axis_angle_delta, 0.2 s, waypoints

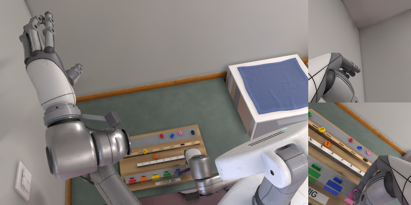R 430 -159 38, 0 0 -100, 82 -58 0, 0, tips 18 42 122, 19 60 123, 7 48 70, -11 45 62. L 504 147 852, 77 -62 -17, -35 -19 -92, 104, tips 9 10 133, 25 -112 135, 6 -113 135, -11 -113 131. Base. Camera -7 313 1235, 52 -39 -76, -66 -75 -8

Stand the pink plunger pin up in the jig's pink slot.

right position: 0.0 0.0 0.0; gripper: 0.5; thumb: -0.1 -0.6 0.0; index: -0.1 0.7 0.0; middle: 0.0 0.0 0.3; ring: 0.0 -0.1 0.5
left position: 0.0 0.1 0.0
base: 0.0 0.0 0.0
